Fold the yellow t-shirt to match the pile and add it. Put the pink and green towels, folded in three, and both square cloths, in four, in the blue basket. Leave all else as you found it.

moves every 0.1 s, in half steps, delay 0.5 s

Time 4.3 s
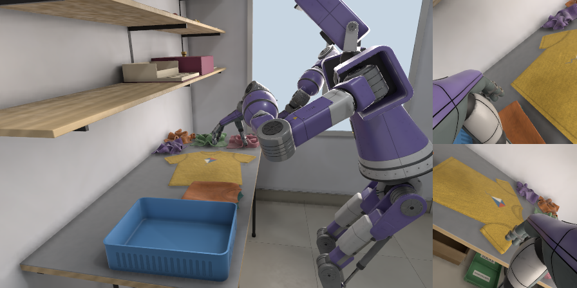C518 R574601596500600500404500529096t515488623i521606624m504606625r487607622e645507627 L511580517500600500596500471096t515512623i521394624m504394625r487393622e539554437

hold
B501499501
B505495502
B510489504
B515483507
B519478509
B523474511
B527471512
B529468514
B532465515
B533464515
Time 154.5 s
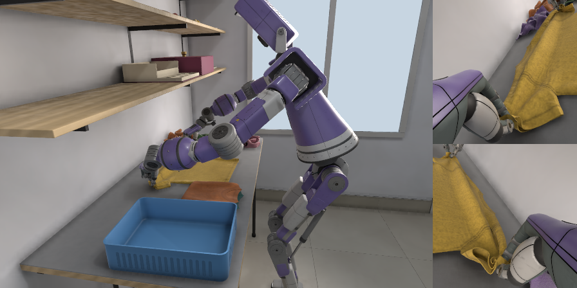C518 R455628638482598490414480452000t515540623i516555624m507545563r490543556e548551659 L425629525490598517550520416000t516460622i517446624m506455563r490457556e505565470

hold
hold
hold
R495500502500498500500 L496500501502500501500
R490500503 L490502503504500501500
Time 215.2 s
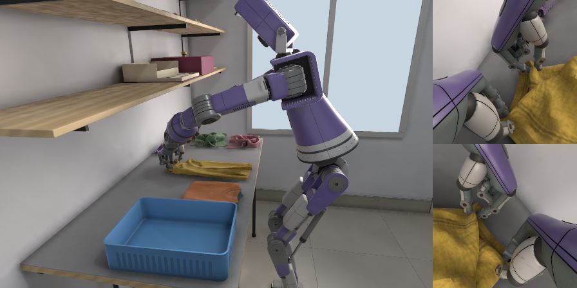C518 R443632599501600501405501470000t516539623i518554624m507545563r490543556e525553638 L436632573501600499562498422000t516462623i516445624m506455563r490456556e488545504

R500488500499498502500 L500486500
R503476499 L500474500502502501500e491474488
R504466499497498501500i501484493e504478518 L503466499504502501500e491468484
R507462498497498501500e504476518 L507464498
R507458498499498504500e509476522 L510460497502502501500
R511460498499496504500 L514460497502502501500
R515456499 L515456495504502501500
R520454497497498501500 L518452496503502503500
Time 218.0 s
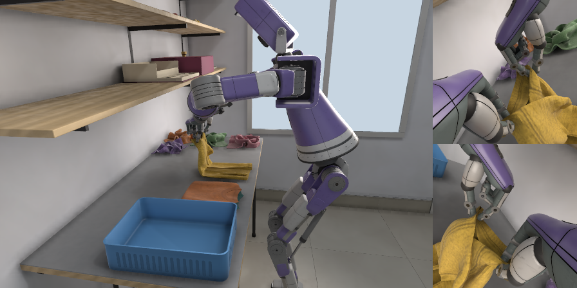C518 R479592591489599494410487459000t516539623i516554624m507545563r490543556e551537665 L472592565493599511556513418000t516462623i516445624m506455563r490456556e492524467

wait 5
B492500500
B478500500
L507498498502500501500 B463500500
L511494498 B456500499
B459500499
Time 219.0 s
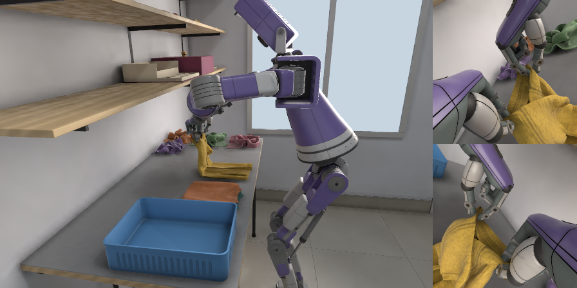C518 R479592591489599493410487459000t516539623i517554624m507545563r490543556e551537665 L472592565494599511556512418000t516462623i516445624m506455563r490456556e492524467

B472500500
hold
R491504501
hold
hold
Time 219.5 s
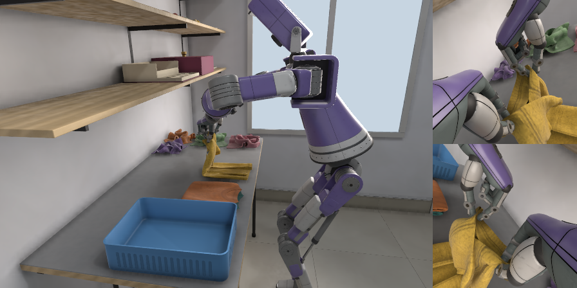C518 R497592588488599494410487459000t516539623i517554624m507545563r490543556e568537661 L490592561493599512555513418000t516462623i516445624m506455563r490456556e509525464

hold
hold
hold
hold
hold
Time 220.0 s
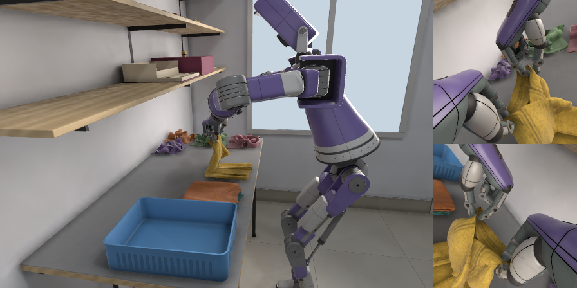C518 R498592587489599493410487459000t516539623i517554624m507545563r490543556e570537661 L491592561494599511555513418000t516462623i516445624m506455563r490456556e511525463

R514506497499498504500 L514506497504502501500
R528514493498494506500 L526514492505504504500
R538520490497492508500 L538522490505504504500
R540522489497494508500 L540522489507504505500
R542526490495494507500 L543526488507504505500
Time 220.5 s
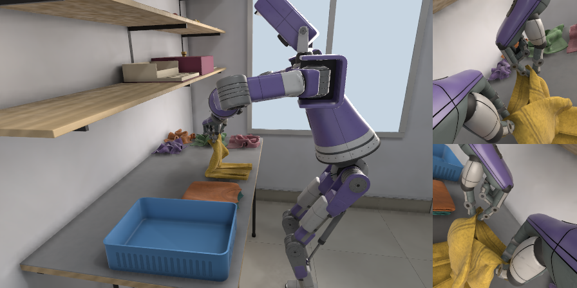C518 R499592587489599493410487459000t516539623i517554624m507545563r490543556e571537661 L492592561494599512555513418000t516462623i516445624m506455563r490456556e511525463

R542526490498494506500 L543526488507504505500
R542528490498492506500 L543528488505504504500
R538528490497494508500 L540528489505504504500
R534532493496496505500 L535530491505504504500e518530485
R534534493497496503500 L533534491505504504500e517530487
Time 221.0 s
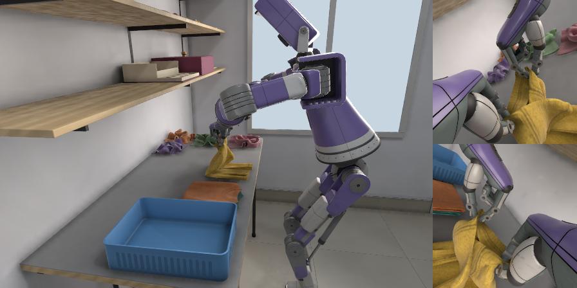C518 R508597585483598490413480455000t516539623i517554624m507545563r490543556e578541663 L501597558490598517552520417000t516461623i516445624m506455563r490456556e515533457

R532534494497496503500 L531536492504502501500
R530536494499496504500 L532538492504502501500
R528538493498496506500 L531538492504502501500
R528540493496496505500 L528538493504502501500
R525538494497496503500 L524536494506502502500
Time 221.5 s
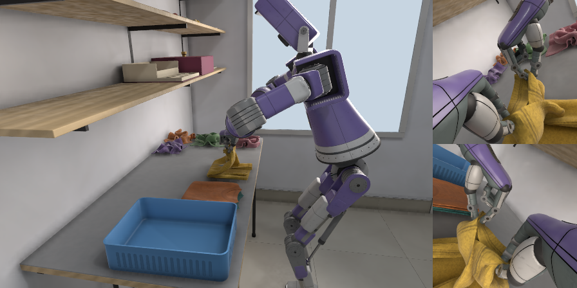C518 R518605582478597487417475451000t516539623i517554624m507545563r490543556e586545664 L511605556487597522548526416000t516461623i516445624m506455563r490456556e521542453

R520536497499496504500 L521536495506502502500
R517532495499498504500 L517534493503502503500
R518534496e511516493 L517534495
R516532497497500501500e509514493 L514532497502500501500
R513532498497500503500e511516493 L514532497504500501500
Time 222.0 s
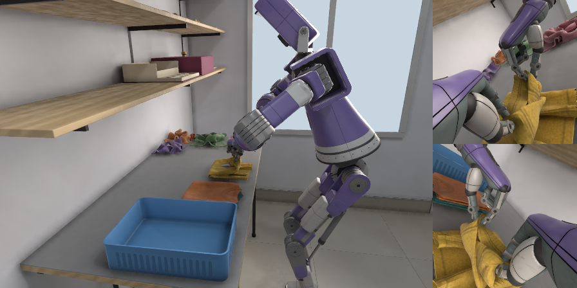C518 R525615581475596484420470449000t516539623i517554624m507545563r490543556e592551663 L519615554486596526546530416000t516461623i516444624m506455563r490456556e527552450

R511528498e513518492 L512528496504500501500
R509520499499500504500e511516493 L510522497
R504510499e506508496 L504512499502500501500
hold
R498500499
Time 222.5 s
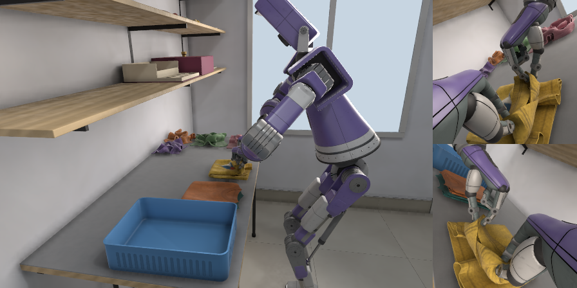C518 R529624580473595482421467448000t516539623i517554624m507545563r490543556e595555661 L523624553485595529545533417000t516461623i516444624m506455563r490456556e532559449

hold
hold
hold
hold
hold
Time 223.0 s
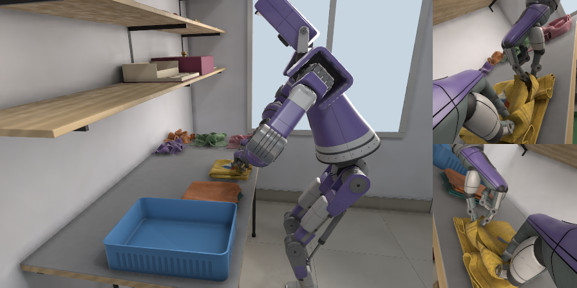C518 R530627579471594481421466449000t516539623i517554624m507545563r490543556e597557660 L524627553484594530544534417000t516461623i516444624m506455563r490456556e534561449

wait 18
R497492501 L496492501
R493484502 L493482502
R490478503 L490478503
R491478501 L491478501
R490480503 L491480501e487484502
R490486503 L490488503
R491496501499500502500 L490498503501500503500
R493508502497500503500 L491508501505500504500
R493516502496500505500 L492516499508500503500
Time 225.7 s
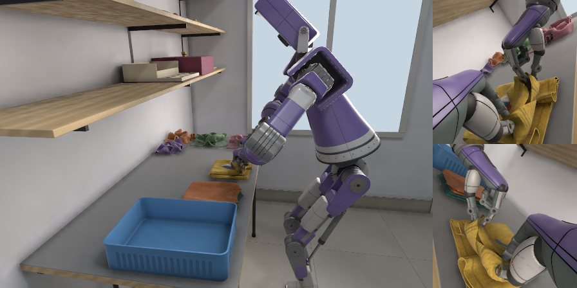C518 R529623580471594481421466448000t516539623i517554624m507545563r490543556e596555661 L523623553484594530544534417000t516461623i516444624m506455563r490456556e533559448

R495520502498500506500 L494520500506500502500
R496520501498500506500 L494520500505500504500
R496518501496500505500 L496516501505500504500
R497510501t501511496i502489496m500500502r500499502 L498510499t500489496i502512496m500500502r500501502
Rt500501499i500499499m499499507r500498506 Lt499499499i500501499m500501504r500503506
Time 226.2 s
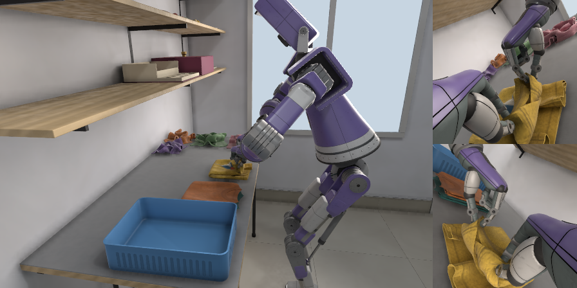C518 R527622580470593480422464449000t516539623i517554624m507545563r490543556e596556661 L520622554483593532544537418000t516461623i516444624m506455563r490456556e533559448

Rt499491501i498509501r500499507 Lt499508501i499492501m500501509r500502506
Rt499490501i498511501m499499508r500500507 Lt499510501i499491501m500501506r500503507
Rt499490501i498511501m500500505r500499505 Lt499510501i499491501m500500503r500501506
Rt500496501i499505501 Lt500505501i500497500m500500502
Rt500499500i500501500m500500502 Lt500501500m500500502
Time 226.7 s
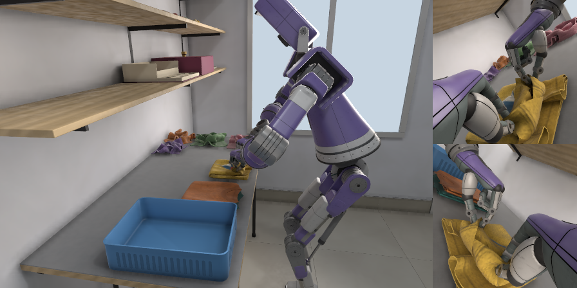C518 R526626580467592478423460450000t516539623i517554624m507544564r490542557e598559660 L519626554481591536543541419000t516461623i516444625m506455564r490457557e536562448

Rt500498500i500502500m500500501 Lt500502500i500498500
Rt500496500i500504500 Lt500504500i499496500m500500502
hold
Lm500500502
Li500499500
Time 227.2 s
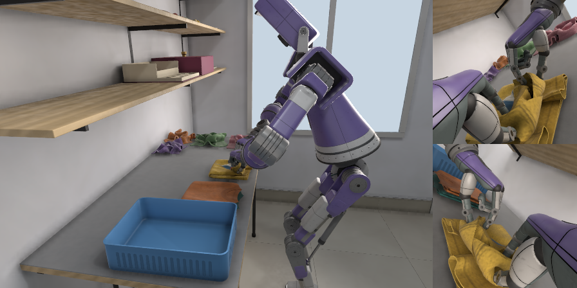C518 R526626581467592478423460450010t515529624i515565625m506543574r490540566e598559660 L519626554481591536543540419011t515471624i516435625m507456572r490460566e536562448

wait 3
R500498500t501499500 L500498500t500501500i500499500
R499486502503500497500 L498486499496500499500
R499472504505500491500t500499500i500501500 L497472497491500495500
R499466504506500489500t500499500 L495466496487500493500
R499466504508500488500t500499500i500501500 L497466497487500493500t500501500i500499500
R501466504508500488500 L499466497489500494500e468458508
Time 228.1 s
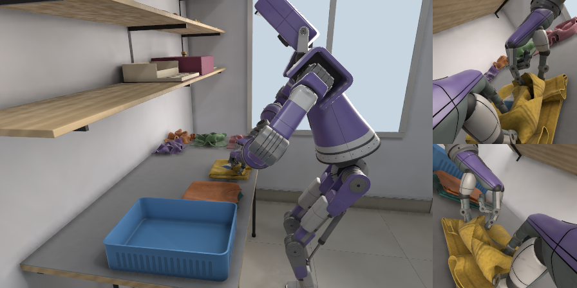C518 R525626581467592478423460450016t515525625i515569625m506543574r490540566e598559660 L519626554481591536543541419017t515475624i515431625m507456575r490460566e536562448

R501464504507500487500t500499500i500501500 L497464497487500493500e469456510
R499466504506500489500 L497466497487500493500e471458509
R499468504508500490500t500499500 L497466497487500493500t501501500i500499500
R499466504508500488500 L497466497487500493500
R499468504506500489500 L497468497489500494500t500501500
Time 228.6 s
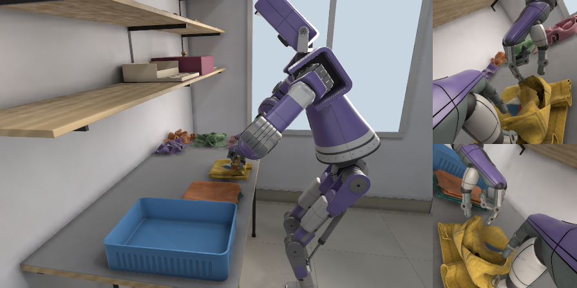C518 R525618582475595484420470448018t515524625i515570626m506543574r490540566e592551663 L518618553485595527545531416018t515476624i515430625m507456575r490460566e528553449

R499480502505500493500 L498480499
L500494500
hold
R500498500
R497500501 L497500501498502499500
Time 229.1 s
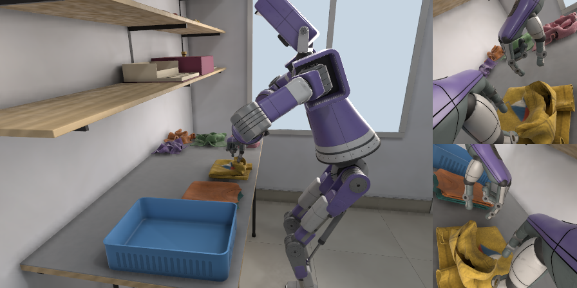C518 R526610583484598490418481446019t515523624i515571626m506543574r490540566e589545664 L518610551490598517546520414020t515477624i515429625m507456575r490460566e523544451

R483506500501498496500 L485506507494502498500
R466512501505496493500 L469512515491504495500
R453518502506494489500e447496487 L457518519489506494500
R449520501506494489500e441494485 L453518524489506494500
R447520500505494491500 L453520524489506494500
R451522501507494492500 L457522521489506494500
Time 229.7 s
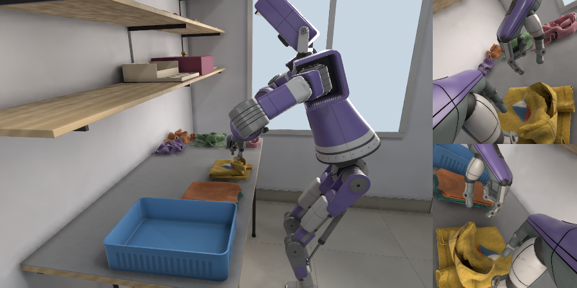C518 R525608583486599491417483446019t515523624i515571626m506543574r490540566e586544664 L517608551492599515546517413020t515478624i515429625m507456575r490460566e520541453

R459522502508494490500 L462522516491506497500e474474548
R470522502505494491500 L473522511491506497500e480478544
R483524500504496495500 L485524507e490496528
R491528501 L492528504
R497532501 L496534501
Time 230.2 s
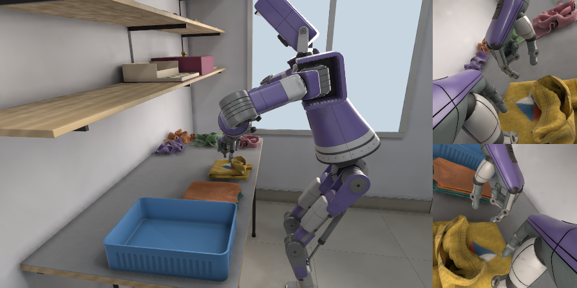C518 R513613584495600496420493441019t515523624i515571626m506543574r490540566e572543660 L506613556498600505542506409020t515478624i515429625m507456575r490460566e512535465

R497532501 L497532501500500500500
R497528501 L497528501
R500522500 L500522500
R511512498 L511510498
R523504495 L523504495
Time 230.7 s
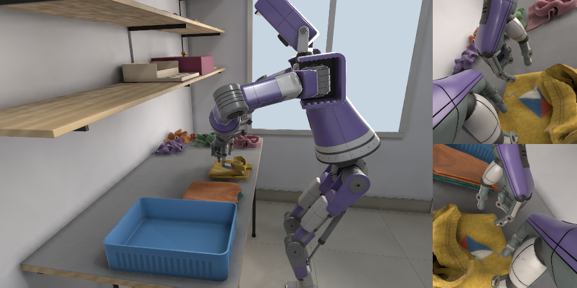C518 R507620584500600500422500438019t515523624i515571626m506543574r490540566e566545656 L501620558500600500539500408020t515478624i515429625m507456575r490460566e509535471

R528500493 L528500493
R530500494 L531502492
R530500494 L531500492
R528500493 L528500493
R529502491 L527500495
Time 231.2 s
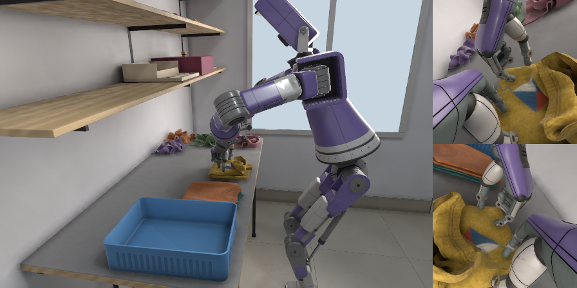C518 R508626584500600500422500438019t515523624i515571626m506543574r490540566e567548656 L502626558500600500539500408020t515478624i515429625m507456575r490460566e510539471

R531502492 L530502494
R530500494 L531502492e505506493
R528500493 L528500493e505506493
R528500493 L528500493e507508492
R530500494 L530500494
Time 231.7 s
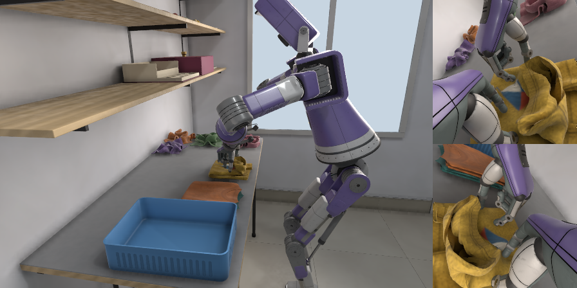C518 R516626582500600500422500438019t515523625i515571626m506543574r490540566e572550657 L510626556500600500539500408020t515478624i515429625m507456575r490460566e513543467

R530500494 L530500494
R530502494 L530502494
R529500491e509502503 L530502494
R528500493e508502503 L528500493
R528500493e512504502 L528500493
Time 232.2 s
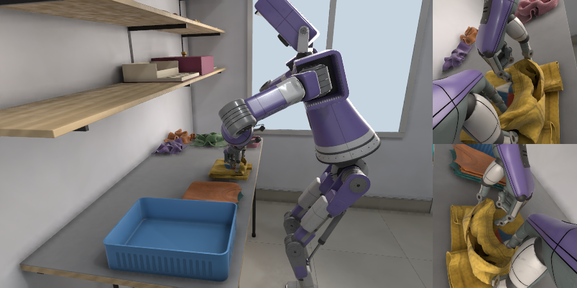C518 R524626580500600500422500438019t515523624i515571626m506543574r490540566e576551658 L518626555500600500539500408020t515478624i515429625m507456575r490460566e515545465

R531502492e514506503 L530500494
R530502494 L530500494
R527498495 L528498493
R516484502501498496500 L513484492498500499500
R506470506505496493500 L501470490494500498500
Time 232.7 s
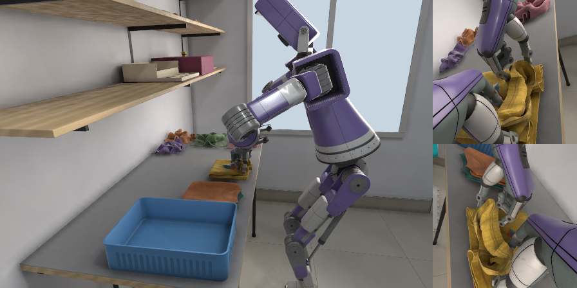C518 R532626579500600500421500438019t515523624i515571626m506543574r490540566e579552659 L525626553500600500539500408020t515478624i515429625m507456575r490460566e517549463

R498462512506494494500 L495460490494500498500e485460499
R498460512506494494500 L495460490494500498500
R498460512507494492500 L493462489494500498500
R499460510505494491500 L495462490495500496500
R499460510505494491500 L493460489495500496500
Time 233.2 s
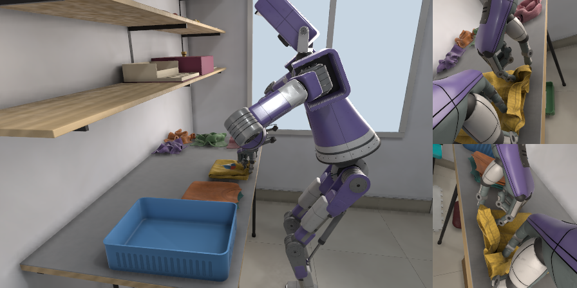C518 R538624578501600501422501437019t515523625i515571626m506543574r490540566e581551660 L531624551500600499539499408020t515478624i515429625m507456575r490460566e518548461

R498462512506494494500 L494462492494500498500
R498478506504496495500 L498478495
R499492502 L498492499498500499500
R500500500500500500500
hold
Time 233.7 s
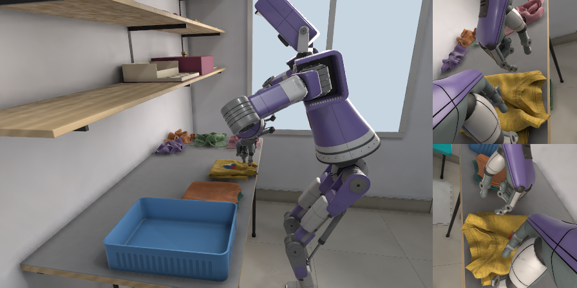C518 R538613581508599506426510434019t515523625i515571626m506543574r490540566e579543662 L530613548503600494539494408020t515478624i515429625m507456575r490460566e515538460

hold
hold
hold
R498500499
hold
